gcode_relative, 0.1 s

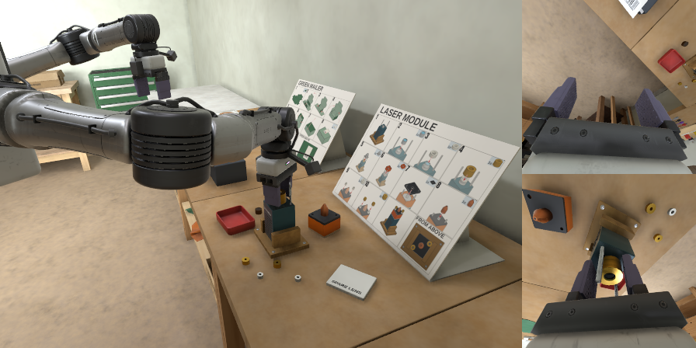R 433 -530 126, 0 0 -100, -99 -11 0, 41. L 441 -80 331, 0 0 -100, 0 -100 0, 94. Base. Camera -128 -963 495, 69 60 -40, 63 -77 -6

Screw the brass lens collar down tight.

T1 G91 G1 X-0.5 Y-0.1 Z0.3 A0.0 B0.0 C12.2 S49.5
